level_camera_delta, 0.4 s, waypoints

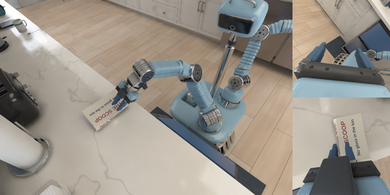R -183 601 463, -62 76 -18, -62 -34 70, 27. L 910 627 690, -27 59 -76, -95 -30 10, 94. Camera 1591, -6 76 64, 100 8 0

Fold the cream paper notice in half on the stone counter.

R507504521480525484473 L500500500500500500500
